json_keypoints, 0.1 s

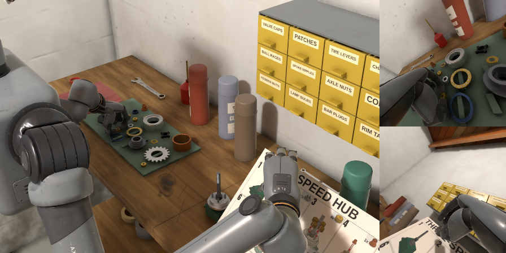R 472 -359 1131, 62 55 -56, 40 39 83, 12, tips 17 32 124, 25 61 124, 6 61 124, -14 61 121. L 444 318 907, 1 1 -100, -92 -39 -1, 3, tips 17 -31 107, 25 -58 109, 6 -44 71, -13 -40 63. Base. Camera -139 -918 1780, 48 68 -54, 80 -60 -5
{"right": {"points": [398.0, -425.2, 1198.0, 465.6, -365.1, 1117.5, 478.6, -352.4, 1144.4], "thumb": [16.7, 32.3, 123.6], "index": [24.8, 61.2, 124.5], "middle": [5.6, 61.4, 124.3], "ring": [-13.9, 61.4, 121.3]}, "left": {"points": [443.0, 317.2, 1027.0, 433.4, 313.8, 906.8, 454.7, 322.8, 907.1], "thumb": [17.5, -31.0, 107.2], "index": [24.9, -57.7, 108.9], "middle": [5.6, -43.6, 70.8], "ring": [-13.2, -40.5, 63.0]}, "base": [0.0, 0.0, 0.000]}

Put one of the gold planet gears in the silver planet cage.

{"right": {"points": [398.2, -425.1, 1197.9, 465.8, -365.0, 1117.4, 478.8, -352.3, 1144.3], "thumb": [17.1, 31.9, 123.3], "index": [24.7, 61.4, 124.5], "middle": [5.6, 60.7, 124.6], "ring": [-13.9, 61.3, 121.3]}, "left": {"points": [443.1, 317.2, 1027.9, 434.8, 314.4, 907.8, 453.4, 322.2, 908.0], "thumb": [18.1, -33.9, 106.4], "index": [25.0, -55.2, 108.1], "middle": [5.6, -43.6, 67.7], "ring": [-13.2, -40.5, 60.0]}}
